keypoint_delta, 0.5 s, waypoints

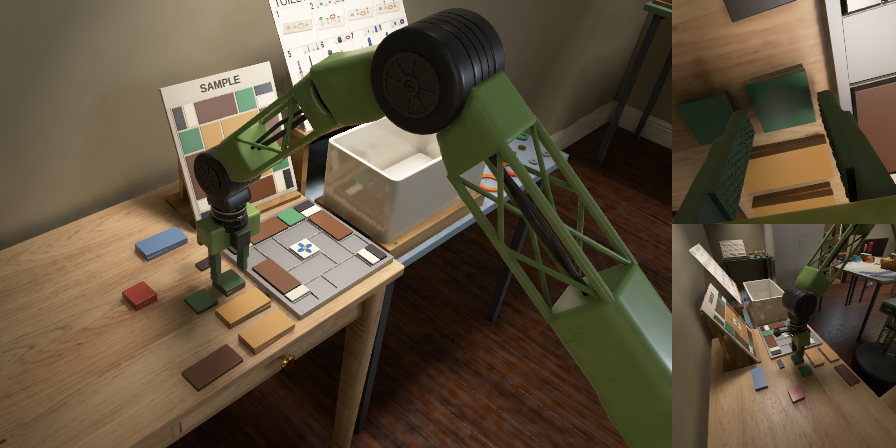R -123 855 926, 0 100 0, 72 0 69, 51. Base. Camera 890, 6 61 79, 100 -10 0

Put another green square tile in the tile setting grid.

R500517500496501497503501503 B500500500
